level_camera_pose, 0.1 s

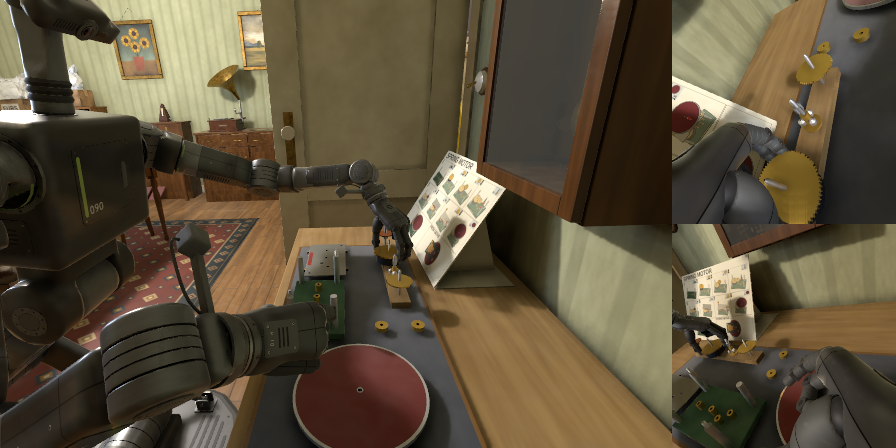R -65 285 386, -10 57 82, 99 0 12, 47, tips 15 4 124, 16 89 125, 6 44 74, -10 40 66, -22 39 60. L 128 381 796, 2 100 -1, -63 1 77, 72, tips 15 -1 124, 24 -89 125, 6 -88 125, -10 -40 66, -22 -39 60. Base. Camera 431, -1 35 94, 100 3 0
R484571347490557582599500512047t500500500i500500500m500500500r500500500l500500500 L532595449502600499437501577072t500500500i500500500m500500500r500500500l500500500 B500500500

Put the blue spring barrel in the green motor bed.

Rm500499501r500500501 L532595449502600499437501577054t500483500i499506500m500505499r500500497l501500497
